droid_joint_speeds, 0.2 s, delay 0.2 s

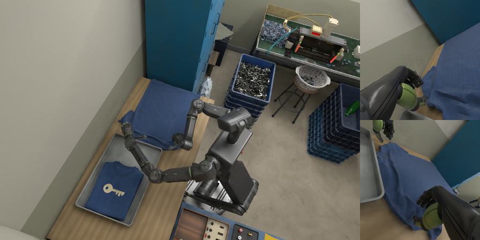R joints 88 -11 -101 103 -118 116 -36, 359 77 876, 7 -5 -100, 84 -54 9, 30, tips 15 24 124, 21 69 126, 4 69 125, -12 70 121, -28 72 109. L joints 63 38 -61 62 99 -32 -38, 697 202 878, 35 -27 -90, -71 55 -44, 30, tips 15 -24 124, 21 -69 126, 4 -69 125, -13 -70 122, -28 -72 109. Torso joints 369. Base. Camera -26 813 2490, 25 -48 -84, -81 -58 9

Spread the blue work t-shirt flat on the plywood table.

[0.01, 0.01, 0.01, 0.01, 0.01, 0.01, 0.00, 0.69, 0.000, 0.000, 0.000, 0.000, 0.000, 0.000, 0.000, 0.000, 0.000, 0.000, 0.000, 0.000, 0.000, 0.000, 0.000, 0.00, 0.00, 0.00, 0.00, 0.00, 0.00, 0.00, 0.69, 0.000, 0.000, 0.000, 0.000, 0.000, 0.000, 0.000, 0.000, 0.000, 0.000, 0.000, 0.000, 0.000, 0.000, 0.000, -0.001, 0.000, 0.000, 0.00]
